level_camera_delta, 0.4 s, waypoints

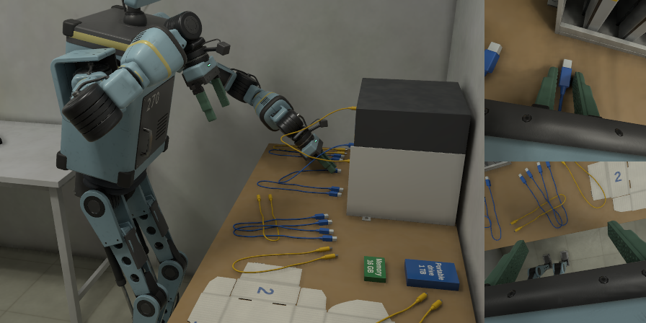R -66 417 1330, 38 92 -9, -24 0 -97, 110. L 293 766 1757, 69 71 -15, -21 0 -98, 22. Base. Camera 1632, -1 39 92, 100 2 0

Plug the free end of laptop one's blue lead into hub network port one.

R500500500 L500500500500500500479 B500500500
